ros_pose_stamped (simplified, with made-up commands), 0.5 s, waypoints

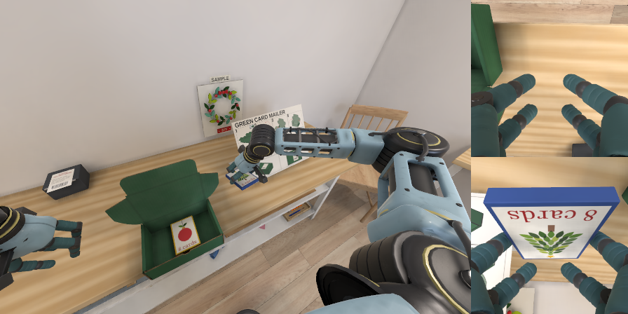R 500 -256 944, 42 6 -90, -14 99 0, 73, tips 18 -43 131, 19 46 131, -19 20 128, -19 -22 129. L 435 244 989, 14 0 -99, 0 100 0, 27, tips 19 21 131, 19 -22 131, -19 -21 131, -19 22 131. Base. Camera 128 -41 1381, 68 -36 -64, -47 -88 0
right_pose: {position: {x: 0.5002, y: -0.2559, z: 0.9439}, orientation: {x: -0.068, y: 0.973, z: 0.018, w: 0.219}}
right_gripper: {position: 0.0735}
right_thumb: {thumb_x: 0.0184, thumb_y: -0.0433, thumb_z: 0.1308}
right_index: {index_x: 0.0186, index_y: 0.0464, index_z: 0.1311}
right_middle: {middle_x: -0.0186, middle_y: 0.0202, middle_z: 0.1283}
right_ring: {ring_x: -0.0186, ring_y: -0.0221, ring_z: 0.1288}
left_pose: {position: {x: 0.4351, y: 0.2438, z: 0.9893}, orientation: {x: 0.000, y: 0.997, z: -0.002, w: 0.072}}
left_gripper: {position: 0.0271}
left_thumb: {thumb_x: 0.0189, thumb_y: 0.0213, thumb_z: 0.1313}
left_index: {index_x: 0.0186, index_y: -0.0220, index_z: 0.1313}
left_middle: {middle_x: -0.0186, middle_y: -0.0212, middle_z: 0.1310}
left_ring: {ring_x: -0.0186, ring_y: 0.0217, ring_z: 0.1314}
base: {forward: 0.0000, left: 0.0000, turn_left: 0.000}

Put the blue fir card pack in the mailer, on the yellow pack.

right_pose: {position: {x: 0.4328, y: -0.1749, z: 0.9435}, orientation: {x: -0.055, y: 0.980, z: 0.012, w: 0.193}}
right_gripper: {position: 0.0587}
right_thumb: {thumb_x: 0.0184, thumb_y: -0.0281, thumb_z: 0.1299}
right_index: {index_x: 0.0186, index_y: 0.0235, index_z: 0.1292}
right_middle: {middle_x: -0.0186, middle_y: 0.0199, middle_z: 0.1282}
right_ring: {ring_x: -0.0186, ring_y: -0.0218, ring_z: 0.1287}
left_pose: {position: {x: 0.4351, y: 0.2441, z: 0.9892}, orientation: {x: 0.000, y: 0.997, z: -0.001, w: 0.072}}
left_thumb: {thumb_x: 0.0189, thumb_y: 0.0212, thumb_z: 0.1308}
left_index: {index_x: 0.0186, index_y: -0.0219, index_z: 0.1315}
left_middle: {middle_x: -0.0186, middle_y: -0.0211, middle_z: 0.1311}
left_ring: {ring_x: -0.0186, ring_y: 0.0215, ring_z: 0.1315}
